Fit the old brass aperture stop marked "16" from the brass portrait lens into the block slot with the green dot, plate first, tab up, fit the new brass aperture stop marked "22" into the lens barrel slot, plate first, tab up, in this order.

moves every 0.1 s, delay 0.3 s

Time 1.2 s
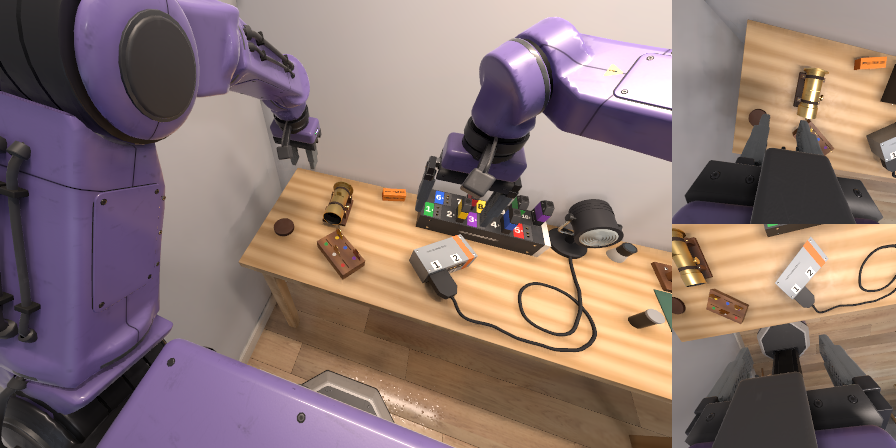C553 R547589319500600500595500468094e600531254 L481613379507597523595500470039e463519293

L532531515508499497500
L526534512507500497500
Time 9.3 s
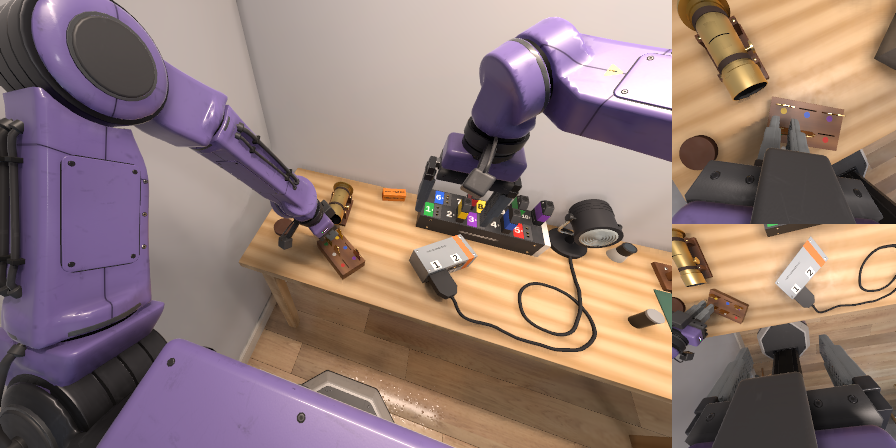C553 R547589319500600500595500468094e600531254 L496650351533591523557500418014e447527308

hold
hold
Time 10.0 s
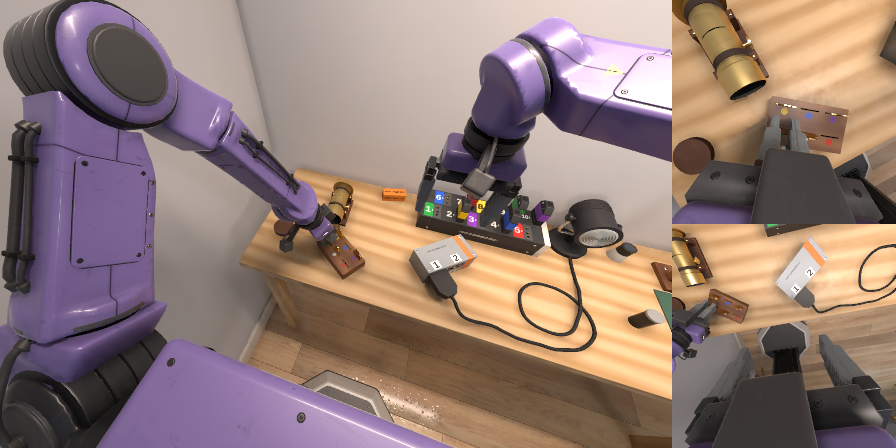C553 R547589319500600500595500468094e600531254 L496653351534591523557500418014e447529310

L500499500
L500491500
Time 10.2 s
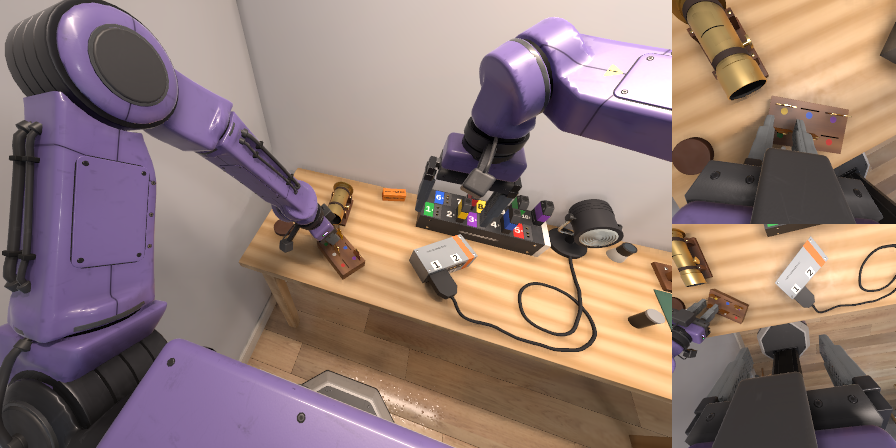C553 R547589319500600500595500468094e600531254 L496653351534591523557500418028e447530310

L500482499
L503477496
L506479490
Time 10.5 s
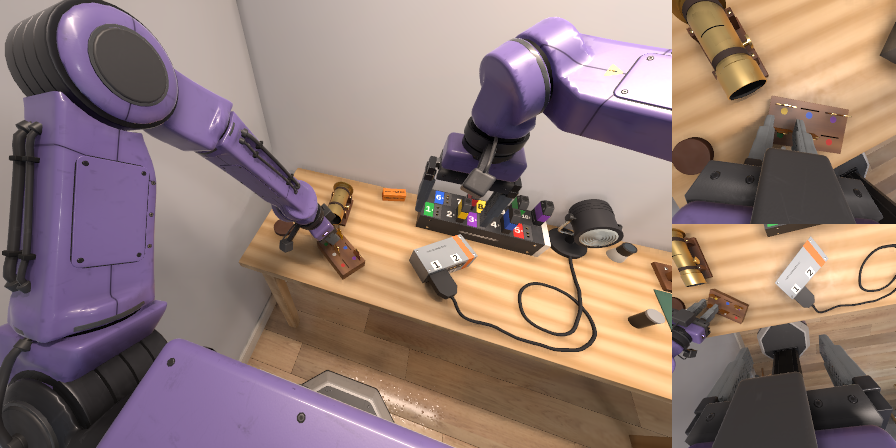C553 R547589319500600500595500468094e600531254 L496653351534591523557500418028e447530310

L511487484
L513495481
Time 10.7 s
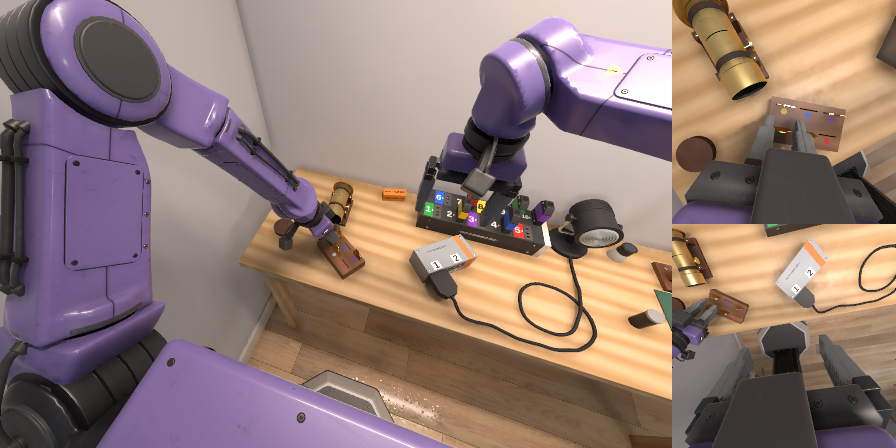C553 R547589319500600500595500468094e600531253 L496650350534591523557500418028e447528309

L513501481
L511502484
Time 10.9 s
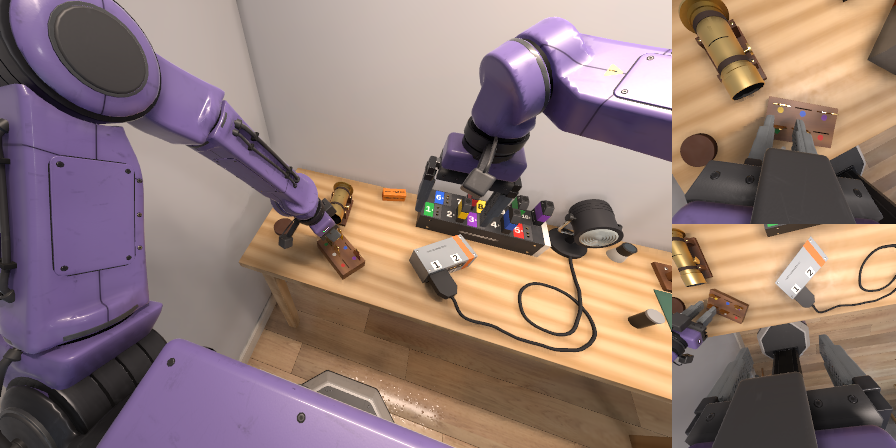C553 R547589319500600500595500468094e600531254 L497646349534591523557500418028e447525306

L507501489
hold
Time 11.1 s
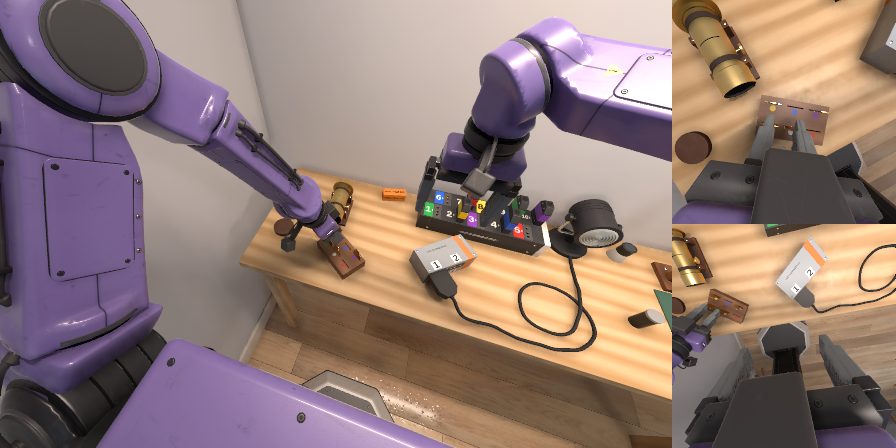C553 R547589319500600500595500468094e600531254 L499646346533591523557500418028e449523304

L501500498
hold
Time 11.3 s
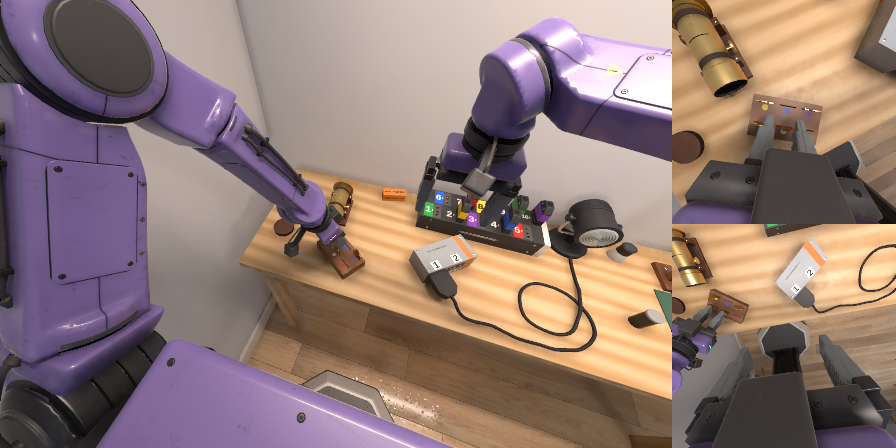C553 R547589319500600500595500468094e600531254 L500646343533591523557500418028e451523303

hold
L500507500
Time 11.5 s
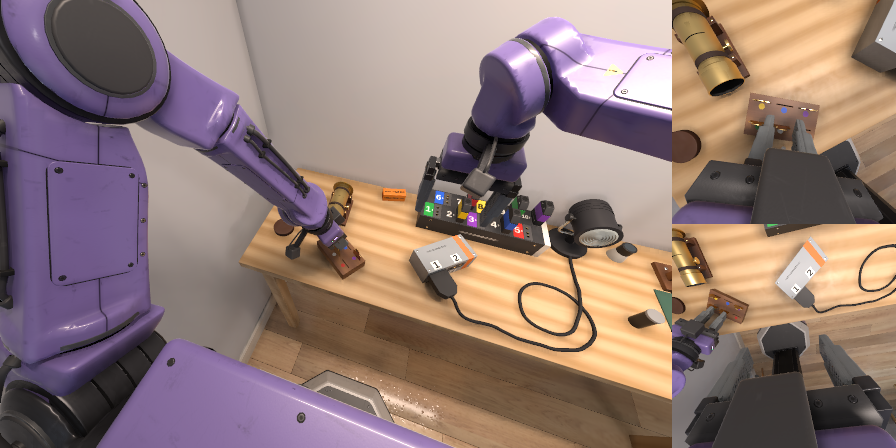C553 R547589319500600500595500468094e600531254 L501646342534591523557500418028e452523303

L501513500
L500518500
L500518500
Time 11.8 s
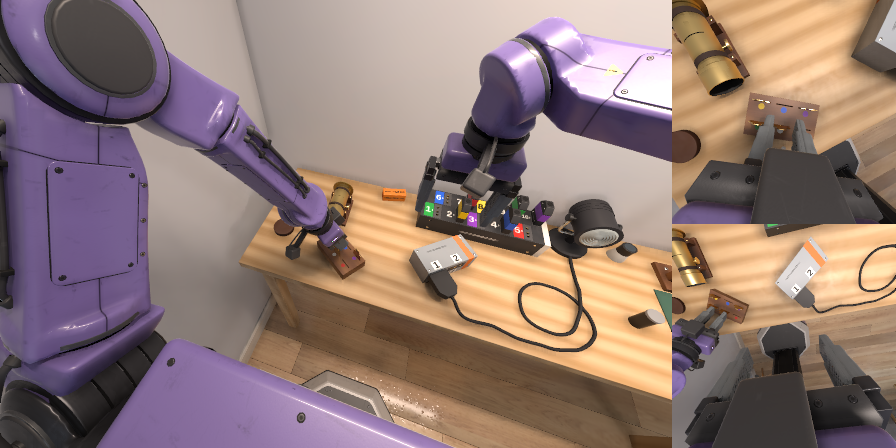C553 R547589319500600500595500468094e600531254 L501646342534591523557500418028e452523303

hold
L500507499
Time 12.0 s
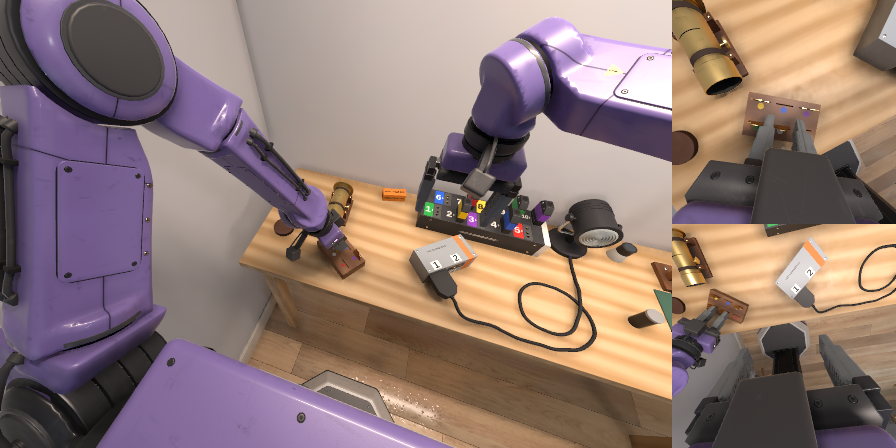C553 R547589319500600500595500468094e600531254 L501649342534591523557500418028e452524304

hold
L500500499500500500472
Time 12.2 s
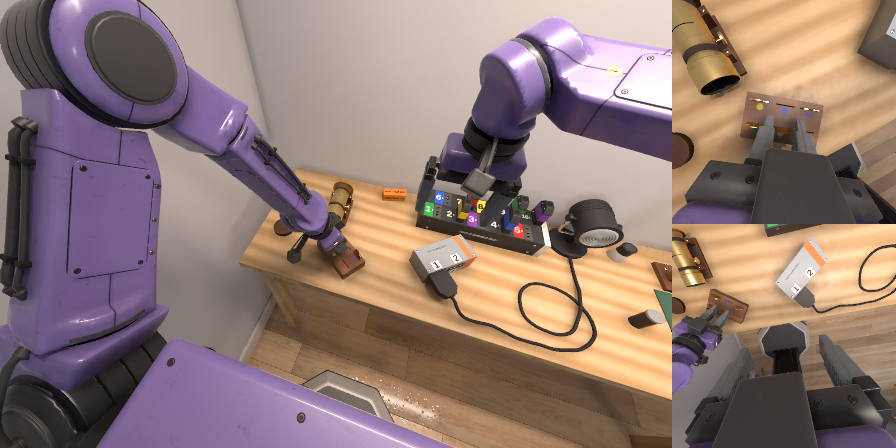C553 R547589319500600500595500468094e600531253 L501652342534591523557500418028e453526306

L500500500
hold
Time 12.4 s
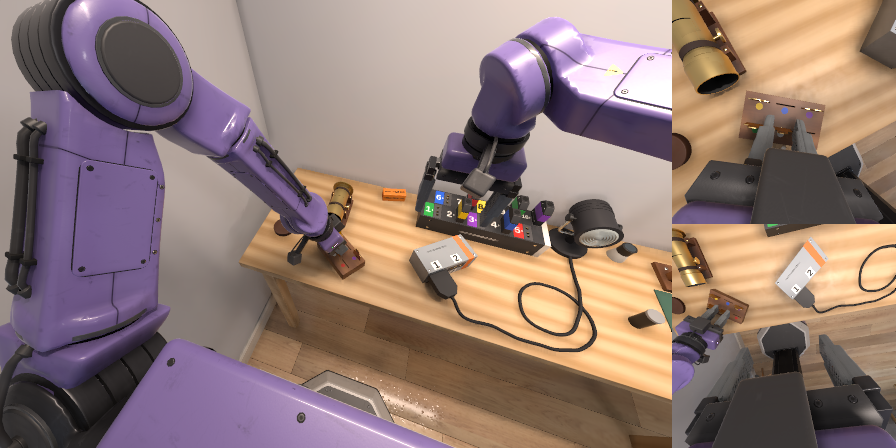C553 R547589319500600500595500468094e600531254 L501653342534591523557500418028e453527307

L500500500
hold
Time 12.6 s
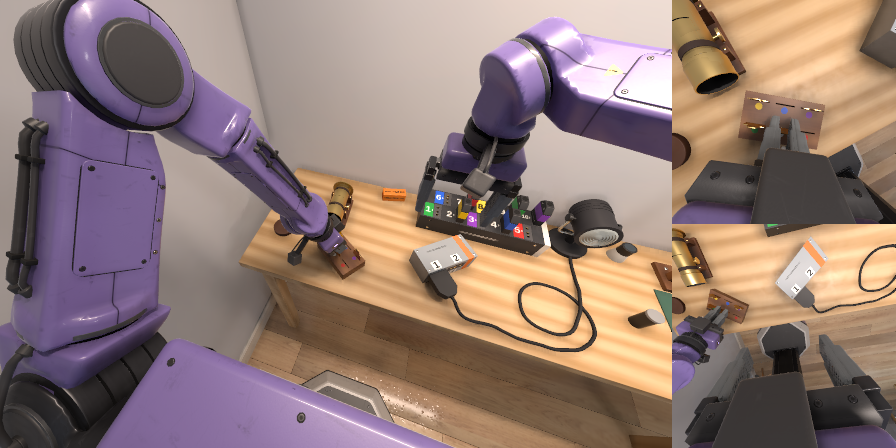C553 R547589319500600500595500468094e600531254 L501653342534591523557500418014e453527307

hold
L500493500
L500485500
L500476500
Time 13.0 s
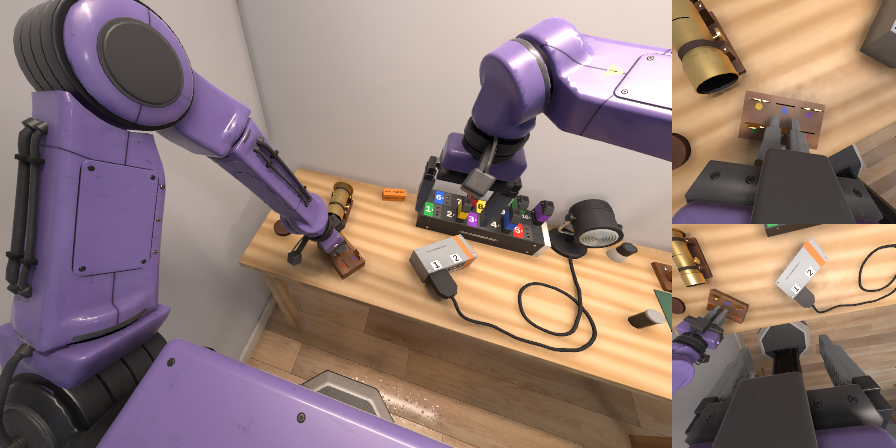C553 R547589319500600500595500468094e600531254 L501653342534591523557500418014e453527307

L500469500
L500464500
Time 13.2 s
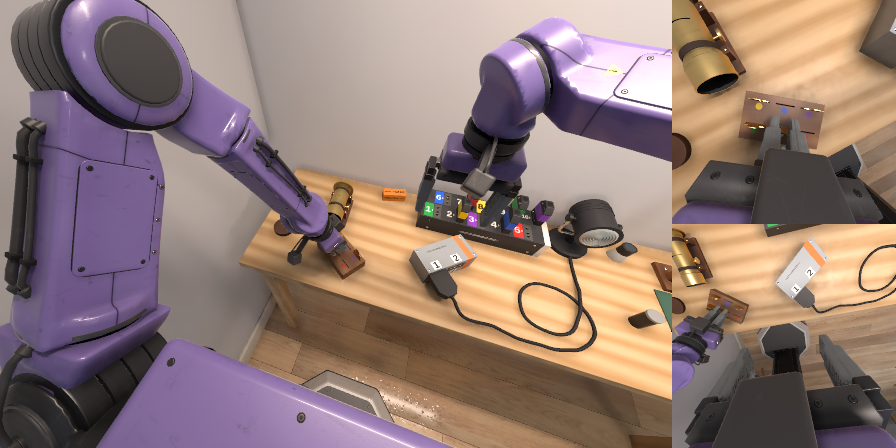C553 R547589319500600500595500468094e600531253 L501652342534591523557500418014e453527307

L500461500
L500461500
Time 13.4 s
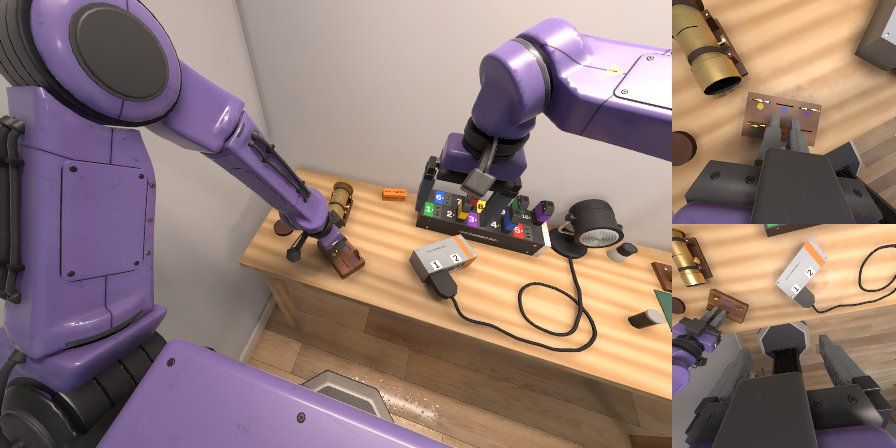C553 R547589319500600500595500468094e600531253 L501648342534591523557500418014e452525304

L500462503500499500500
L501468512500495500500
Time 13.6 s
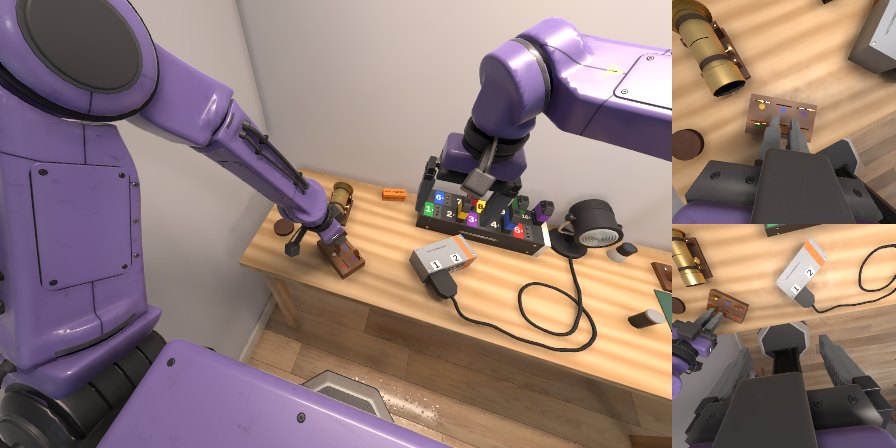C553 R547589319500600500595500468094e600531254 L501642342534591523557500418014e451521301

L501476522500491500500
L501486532500486500500
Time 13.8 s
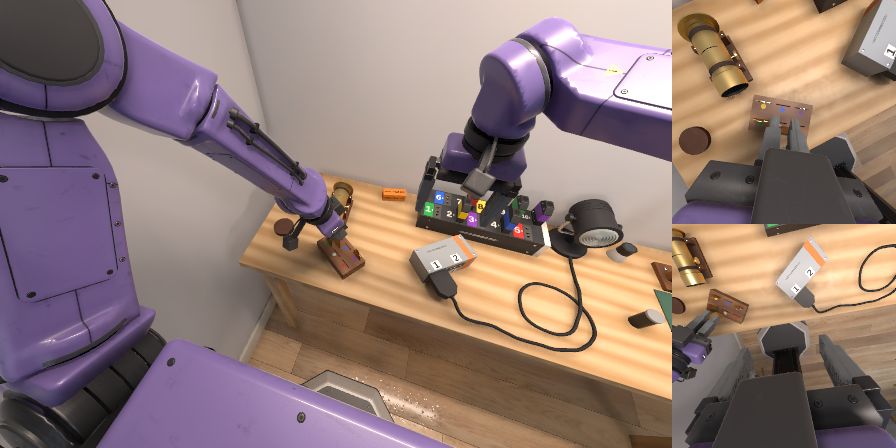C553 R547589319500600500595500468094e600531254 L501635342534591523557500418014e449517296

L501494540500483500500
L501498546500480500500
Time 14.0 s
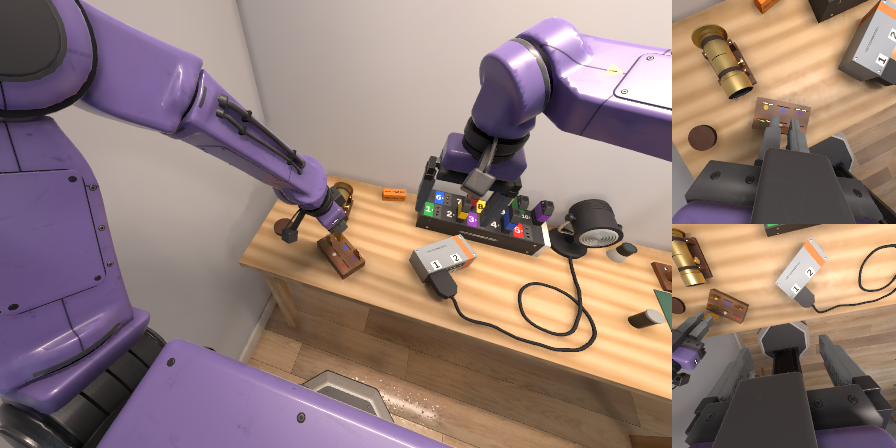C553 R547589319500600500595500468094e600531254 L501630344533591524559500419014e449515292

L501500551501478500500
L500500554501477500500
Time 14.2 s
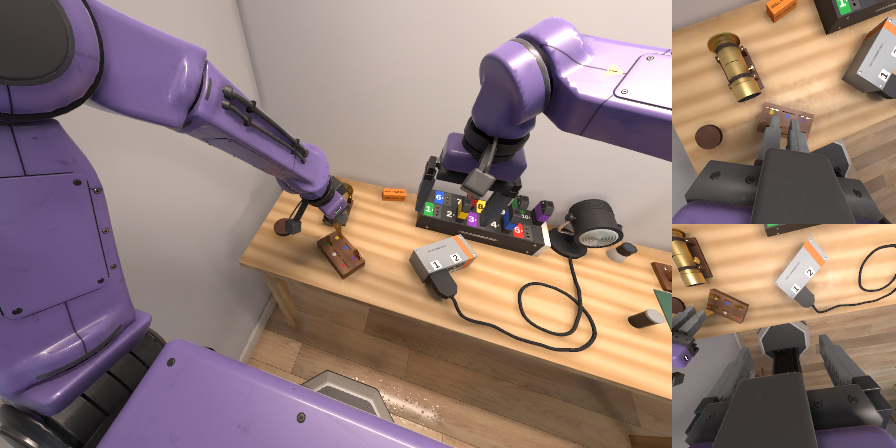C553 R547589319500600500595500468094e600531254 L501628349531591526565500424014e450514291

L500500555501476500500
L500500554500477500500
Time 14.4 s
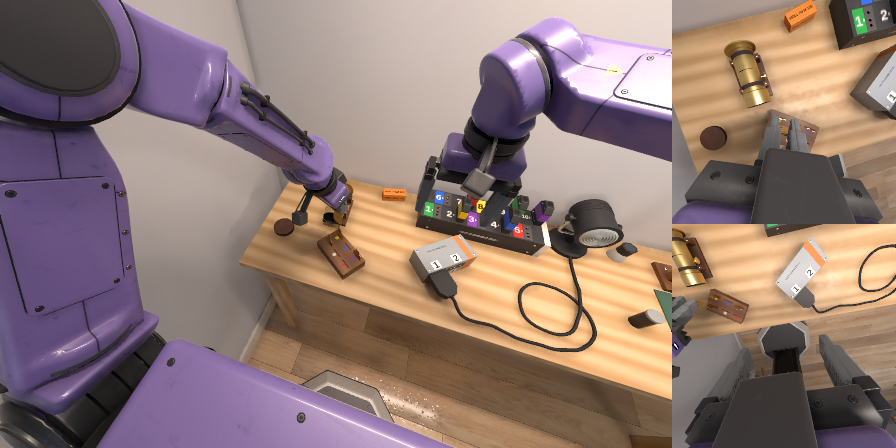C553 R547589319500600500595500468094e600531254 L502628357528592529573499432014e455515292

L501500551500477500500
L501502545501480500500
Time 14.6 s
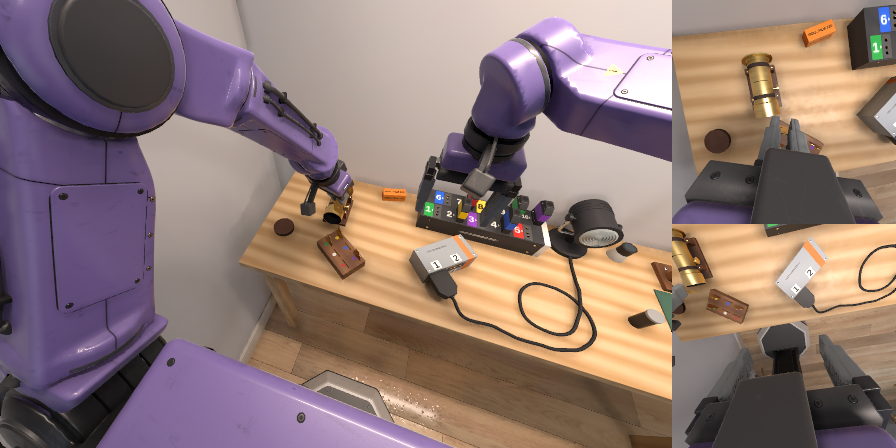C553 R547589319500600500595500468094e600531254 L502628366524592533582499442014e460518293

L501505538501483500500
L500511527501489500500
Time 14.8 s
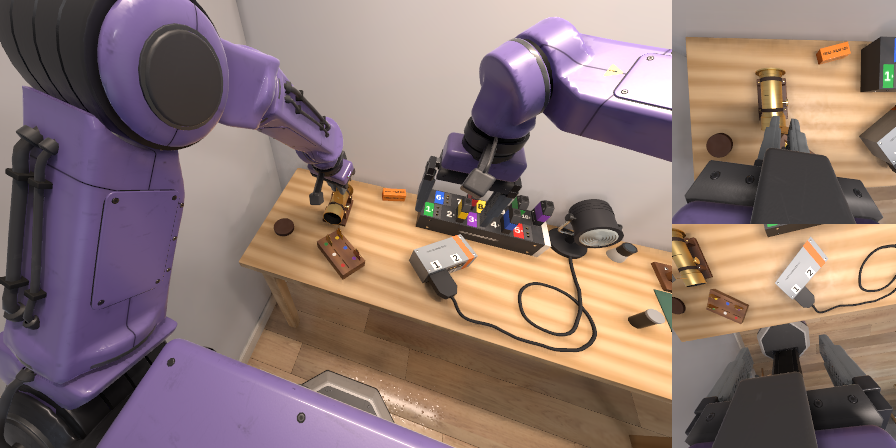C553 R547589319500600500595500468094e600531254 L502628375519592535589499454014e466522296

L500515518501493500500
L499514510
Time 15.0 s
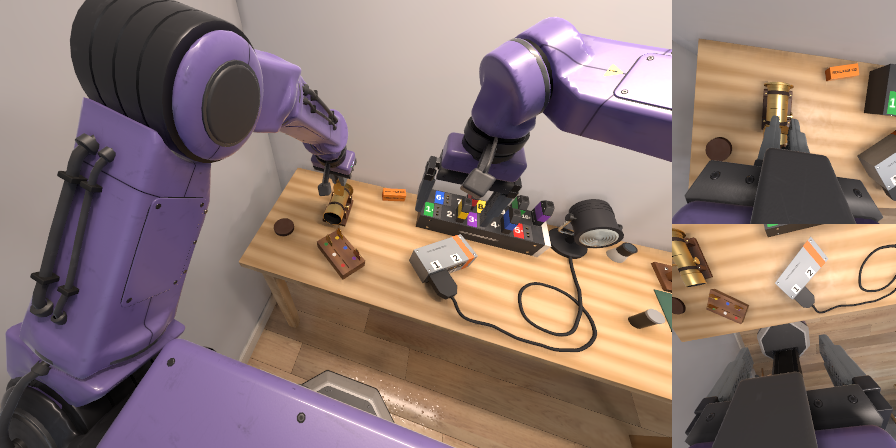C553 R547589319500600500595500468094e600531253 L502628382515592537593499464014e471526298

hold
hold
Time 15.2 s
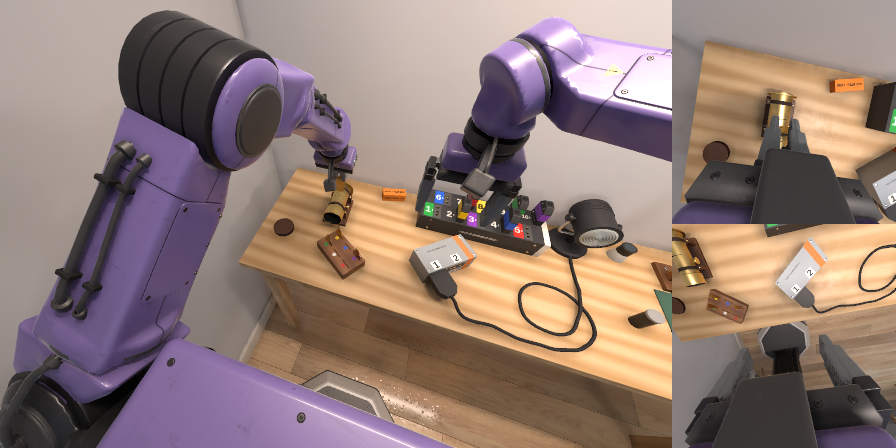C553 R547589319500600500595500468094e600531254 L502630386512592538595499470014e474530300

hold
hold
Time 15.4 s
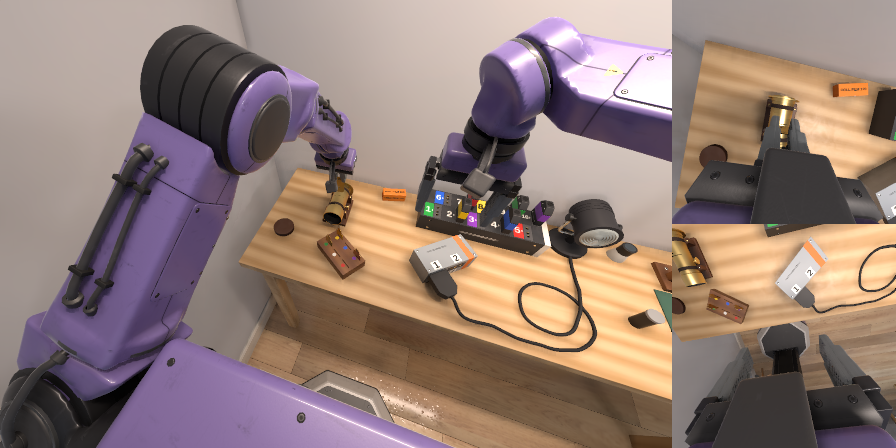C553 R547589319500600500595500468094e600531253 L502632388512591539596500472014e475532301

L500506499
L500512498
L500513498
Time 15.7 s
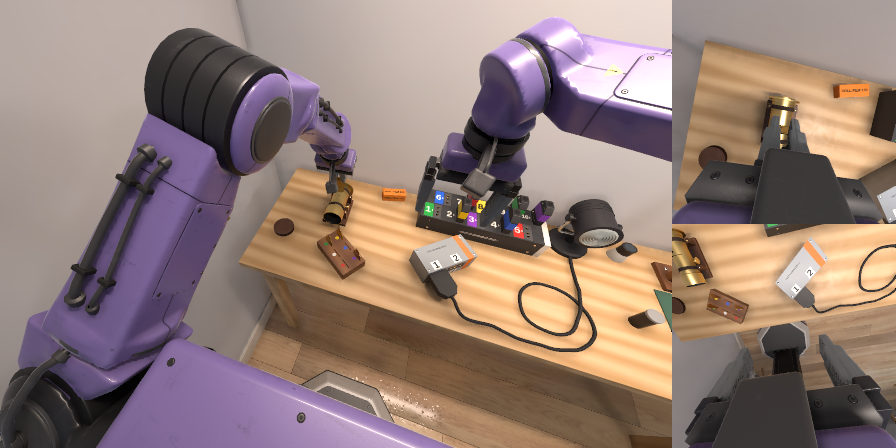C553 R547589319500600500595500468094e600531254 L502633388512591539596500472014e475533302

L500509499
hold
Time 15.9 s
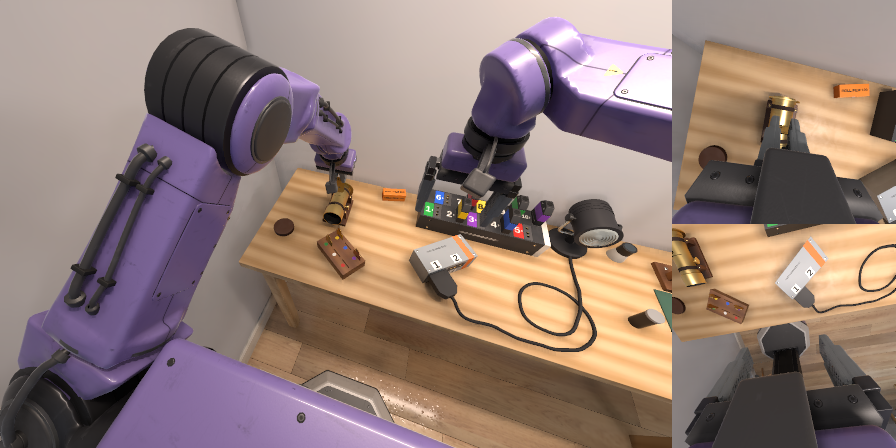C553 R547589319500600500595500468094e600531254 L502633388512591539596500472014e475533302

L500502501
hold
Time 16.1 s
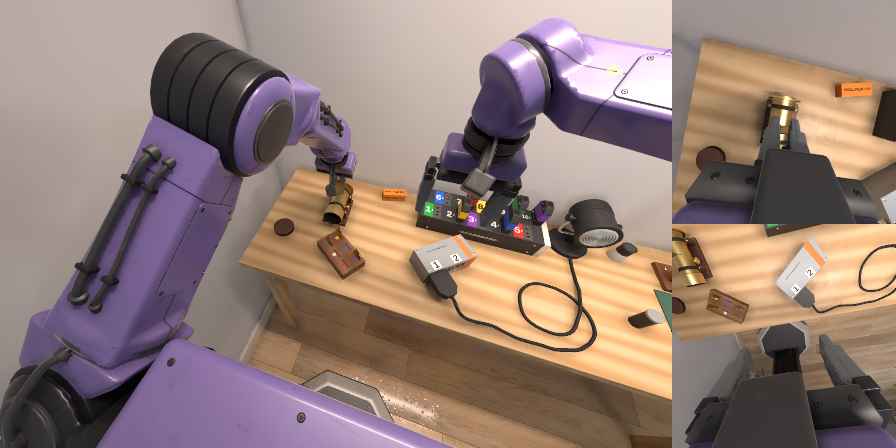C553 R547589319500600500595500468094e600531254 L502635388512591539596500472014e476534303

hold
L500500501
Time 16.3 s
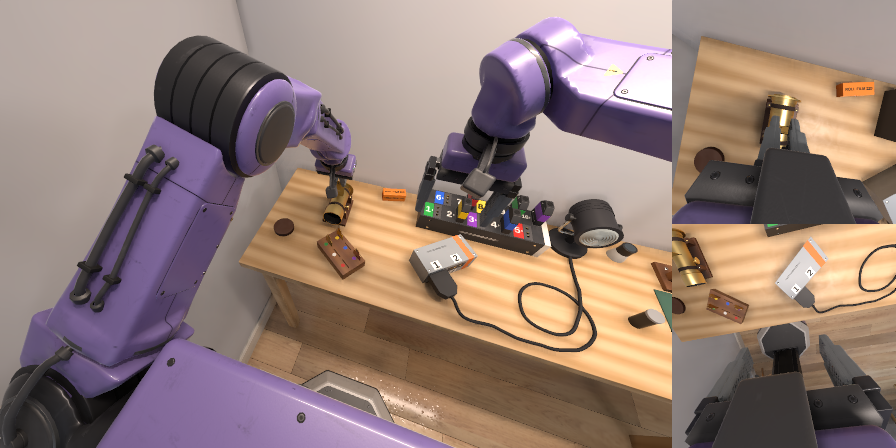C553 R547589319500600500595500468094e600531254 L502636388512591539596500472014e476534303

L500500500
hold
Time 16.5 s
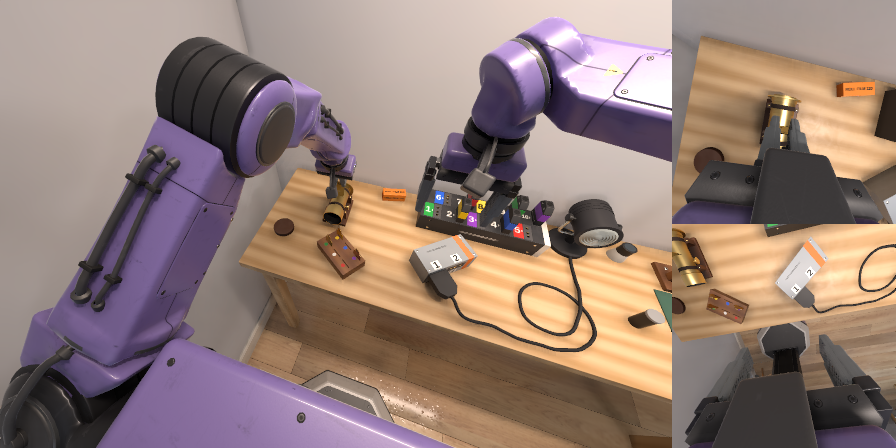C553 R547589319500600500595500468094e600531254 L502637388512591539596500472014e476535303

L500501499
L500502499
L500503500
hold
